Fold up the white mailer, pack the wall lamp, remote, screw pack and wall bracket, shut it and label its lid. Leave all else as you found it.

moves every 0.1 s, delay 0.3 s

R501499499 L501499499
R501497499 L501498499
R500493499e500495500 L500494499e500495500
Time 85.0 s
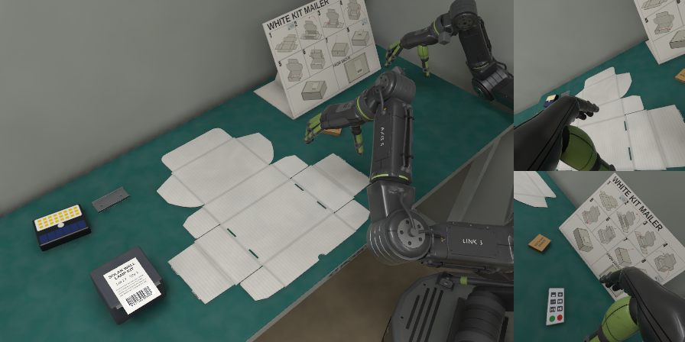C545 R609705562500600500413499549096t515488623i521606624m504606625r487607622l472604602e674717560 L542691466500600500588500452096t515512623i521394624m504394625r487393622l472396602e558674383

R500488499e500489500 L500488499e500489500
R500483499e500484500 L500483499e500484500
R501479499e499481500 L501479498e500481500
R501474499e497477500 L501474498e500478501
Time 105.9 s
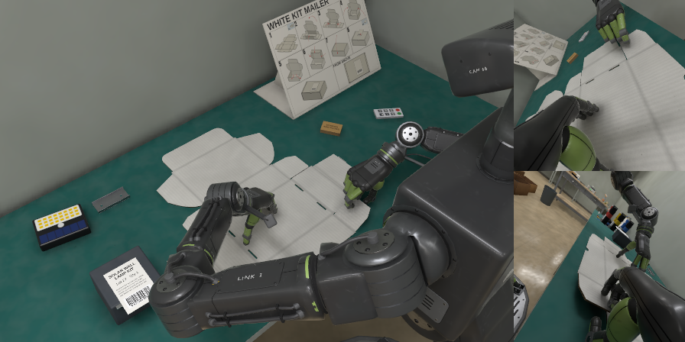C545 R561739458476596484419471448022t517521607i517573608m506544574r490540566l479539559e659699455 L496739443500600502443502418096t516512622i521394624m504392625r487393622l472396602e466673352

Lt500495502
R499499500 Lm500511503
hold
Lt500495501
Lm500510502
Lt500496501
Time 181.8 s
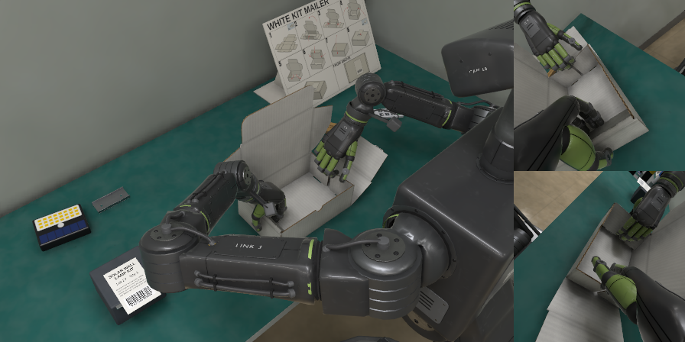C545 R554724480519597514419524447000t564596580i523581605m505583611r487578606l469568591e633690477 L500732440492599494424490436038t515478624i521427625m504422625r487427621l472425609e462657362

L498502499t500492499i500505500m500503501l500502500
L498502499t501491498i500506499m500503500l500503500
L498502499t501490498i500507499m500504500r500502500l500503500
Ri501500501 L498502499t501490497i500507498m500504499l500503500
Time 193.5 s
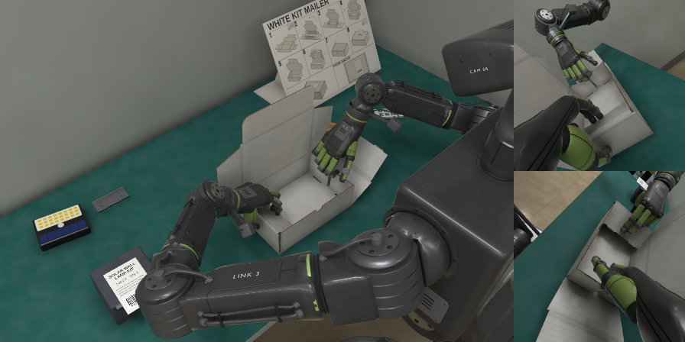C545 R554724480519597514419524447000t564596580i524580605m505584611r487579606l469568591e633690477 L498729439515598514425521437046t516475623i524414626m506413625r490459561l478461557e462665348

Ri500503501 L498514498m500502500
Rr499502502 L498517498
Rm500501500 L498519497
Rr499502502 L497520497
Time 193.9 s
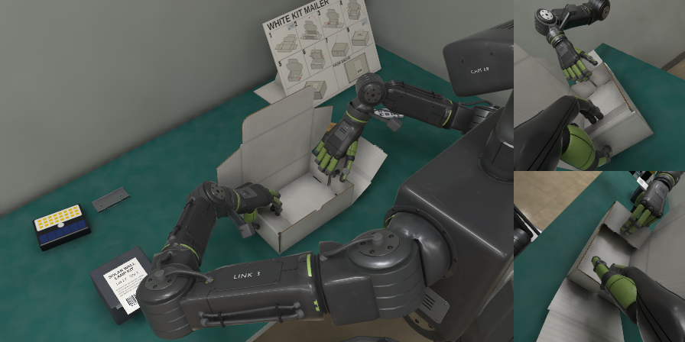C545 R554724480519597514419524447000t564596580i523579605m505584611r487579606l469568591e633689477 L498729439515598515425521437045t516474624i524415626m506414625r490459561l478461557e462665348

hold
hold
hold
hold
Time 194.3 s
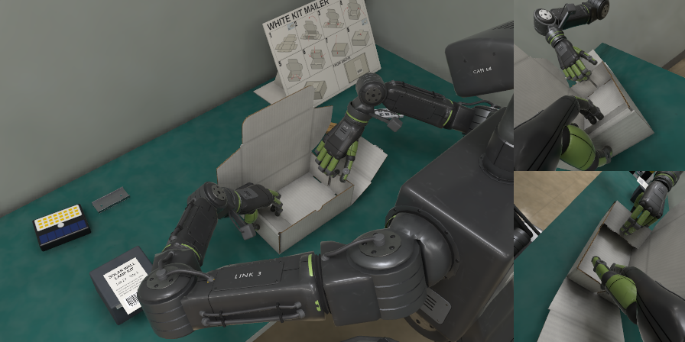C545 R554724480519597514419524447000t564596580i523580605m505584611r487579606l469568591e633689477 L499730439515598516425522438045t516475624i524416625m506415625r490458558l478461557e463665348

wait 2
Rr499502501
L497514496
L497507496
L497505496
Ri500502502 L498505497
Lm500502500
Lt500497500i500506500
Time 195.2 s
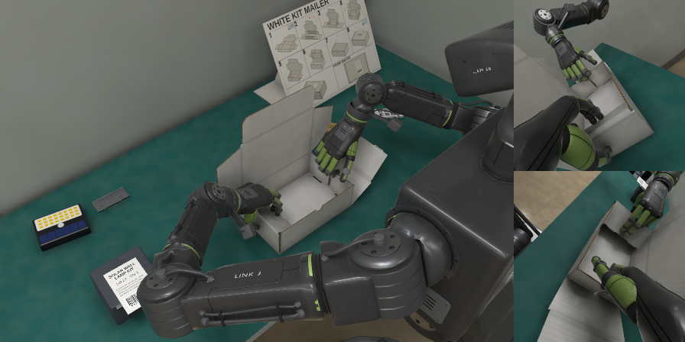C545 R554724480519597514419524447000t564596580i523580605m505584611r487578606l469568591e633690477 L498729439514598515425521438045t515475624i524416625m506414625r490458560l478461557e462665348

Rr499503502
Rm500499500 Lt500497499
Lm500503500
L498505498499500498500t500498500i500503500m500502500
L498503498501500496500t500500501i500501500m500501500r500500501
Ri501503502 L498500498503500495500t500502500i500498500m500498500
Rm500501500 L499498499504500494500t500504500i500496500m500495500
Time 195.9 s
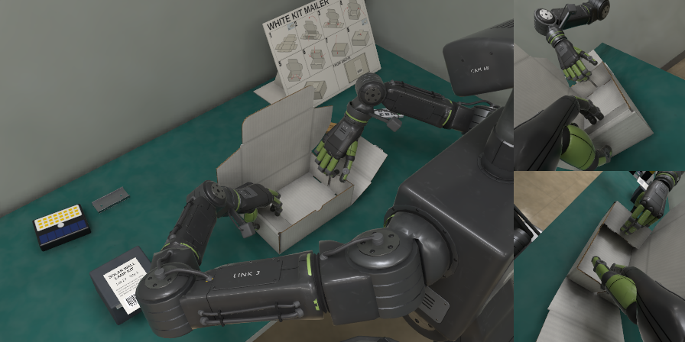C545 R554724480519597514419524447000t564596580i523580605m505584611r487578606l469568591e633689477 L498729439515598515425521437044t515475624i524416626m506415625r490459561l478461557e462665348

L500496500504500494500t500510500i500493500m500492500
Rr499504502 L501494501504500494500t500514500i500493500m500494500r500500502l500500501
L501493502505500494500t500512500i500494500m500499500r500501503l500500502
L501493501505500494500i500498500m500505500r500501503
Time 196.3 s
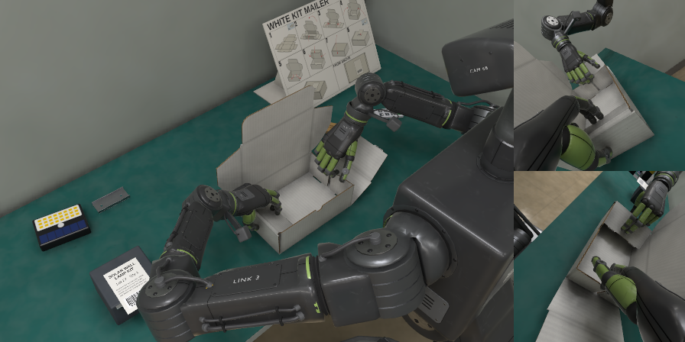C545 R554724480519597514419524447000t564596580i523580605m505584611r487578606l469568591e633689477 L498729438521596519427528438048t515477624i524414626m506413625r490459562l478461557e463667346

L501493501505500495500i500502500r500500502l501500501
Ri501501501 L501494501504500495500i500506500m500504500r500500502
L501494502504500494500i500504500m500503500e501503497
Rm499500500 L502493502505500494500t500499500i500504500
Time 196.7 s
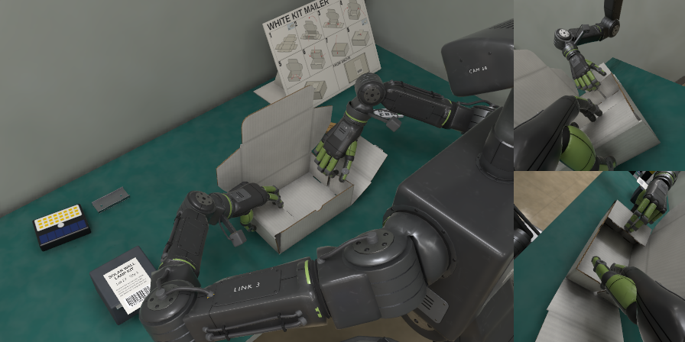C545 R554724480519597514419524447000t564596580i523581605m505584611r487578606l469568591e633689477 L499726439530592525430539441068t515490624i524406626m506409625r490459564l478461559e464670343

Ri500501501 L502493502505500495500t500497500i499500500
L501493501504500495500t501487500i499504500m500505500r500500498l500500499
L501495501504500495500t501479498i499508500m500509499r500500497l500500497
L501497501t501481498i500507500m500507499
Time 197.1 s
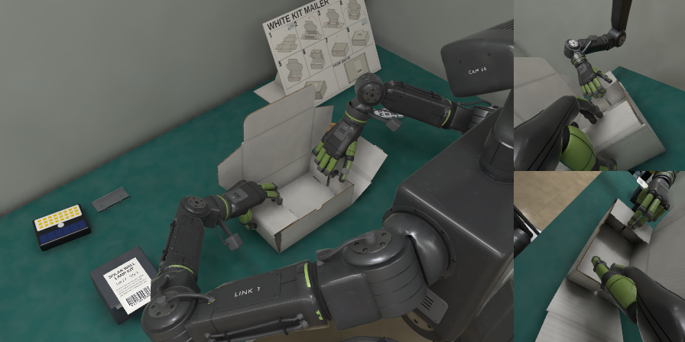C545 R554724480519597514419524447000t564596580i523581605m505585611r487578606l469568591e633690477 L499723439536588531433548443066t515493624i524411626m506413625r490459566l479461559e465672342

Ri501502501m501500500r498504502 Lt500489498i500507499m500506499r500500497
Lt500497500i500502500m500503500r500500497l501499498
Rr498504503 Ll501499498
Li500501500m500503500r500500497l500499498
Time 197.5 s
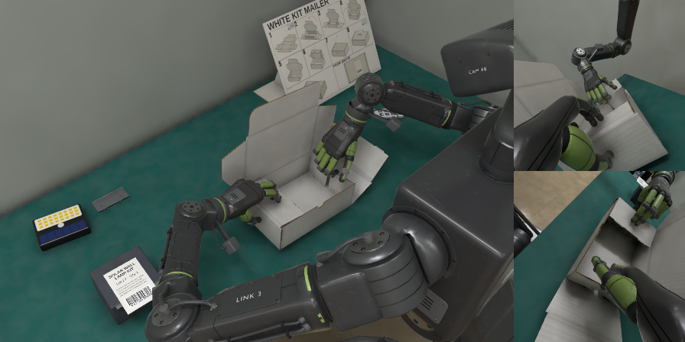C545 R554724480519597514419524447000t564596580i523580605m504584611r487578606l469568591e633690477 L500721440543583536437556447047t516481624i523418626m506420625r490459563l479461557e466675340

Li500501500
Lt500502501i500495501m500499501r500501501l500500499
Lt500513502i499485502m499490502r500503520l503505509
Lt500520501i498480500m499480501r498486550l502501533
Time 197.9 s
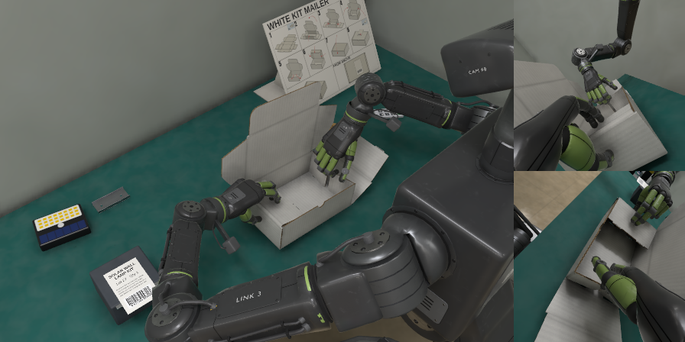C545 R554724480519597514419524447000t564596580i523580605m505584611r487578606l469568591e633690477 L500721440543583536437556447045t515481624i523420626m506423625r490459560l479460555e466675341

Rr498503502 Lt500521499i498483498m498475499r496448559l497474552
Lm498480499r496432541l489439541
Ri500502501 Lt500510498i500494498r499446513l490440517
Lt500508498r501479500l496463497
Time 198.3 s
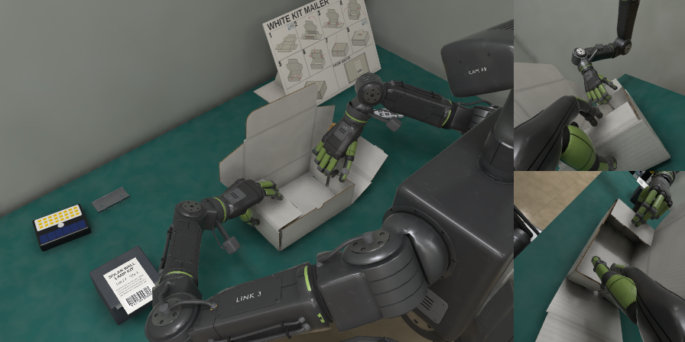C545 R554724480519597514419524447000t564596580i523580605m505584611r487578606l469568591e633690477 L500721440543583536437556447069t515495626i522407627m506414626r490463582l482465566e466675341

Lt500507498i500498500r501493498l501485494
Ri501502501 Ll501492496
Rr498503501 Li500499500r500497499
hold
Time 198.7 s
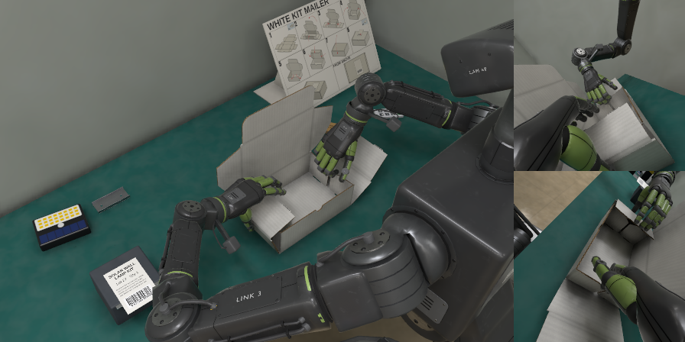C545 R554724480519597514419524447000t564596580i523580605m505584611r487578606l469568591e633690477 L500721440543583536437556447096t515510624i521397625m504395626r487397623l471407607e466675341

Lt500499501
Lt500498501i500504501m500504500r500505500l500505502
L501500500499500501500t500497501i500511501m500511500r500512500l500511505
Rr499503502 L501500501498500502500t500497501i500514501m500511500l500511505
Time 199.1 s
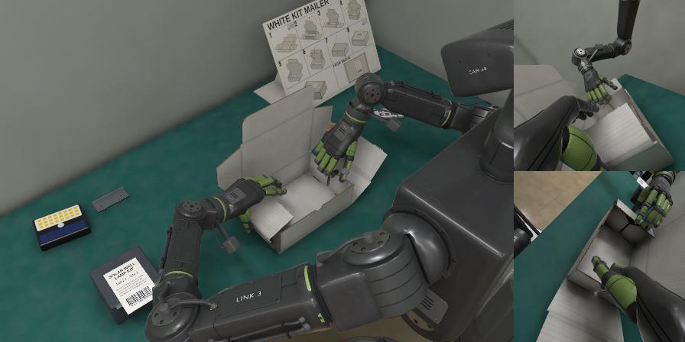C545 R554724480519597514419524447000t564596580i523581605m505584611r487578606l469568591e633690477 L500721440543583536437556447096t515516622i521395624m504394626r488393622l472398604e466675341

L502499501498500502500i500512500m500511500r500511500l500513502
Ri501501502 L502499501499500502500i500511500m500512500r500511500l500505501
L501500500499500502500i500511500m500512500r500512500l500503500
L501500500498500502500i500509500m500511500r500511500l500502500
